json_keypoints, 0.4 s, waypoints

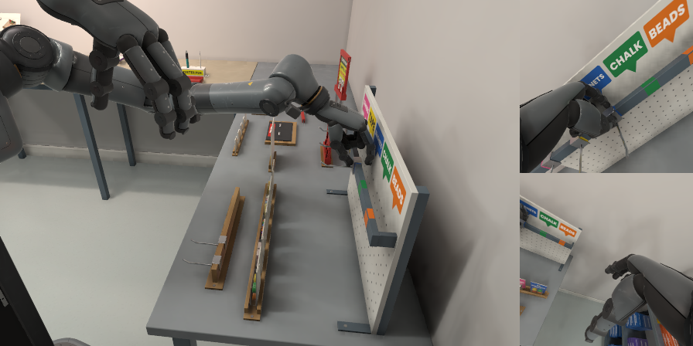R 539 22 486, 0 0 -100, 100 0 0, 96, tips 17 -13 122, 29 106 123, 6 107 125, -18 107 121. L 729 436 249, 20 5 -98, -95 -24 -20, 0, tips 27 -45 122, 27 -84 125, 6 -35 77, -12 -33 68. Base. Camera 809 -277 638, -32 78 -53, 92 39 1
{"right": {"points": [539.6, 22.3, 606.3, 481.5, 22.2, 486.4, 597.5, 22.3, 486.3], "thumb": [16.8, -12.7, 121.9], "index": [29.1, 106.0, 123.5], "middle": [5.6, 107.0, 124.6], "ring": [-18.0, 106.8, 121.1]}, "left": {"points": [705.9, 430.4, 366.2, 720.0, 433.5, 246.7, 739.0, 438.3, 250.7], "thumb": [26.9, -44.8, 121.6], "index": [27.0, -84.3, 125.4], "middle": [5.6, -34.7, 76.7], "ring": [-12.4, -33.0, 67.6]}, "base": [0.0, 0.0, 0.000]}

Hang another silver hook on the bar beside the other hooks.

{"right": {"points": [539.8, 22.5, 606.2, 481.7, 22.4, 486.2, 597.7, 22.5, 486.1]}, "left": {"points": [706.5, 429.9, 372.6, 719.7, 432.7, 252.9, 740.3, 437.9, 257.2], "thumb": [27.9, -41.8, 121.8], "index": [26.8, -84.1, 125.4], "middle": [5.6, -35.3, 76.5], "ring": [-12.9, -33.7, 68.3]}, "base": [0.1, 0.0, 0.000]}
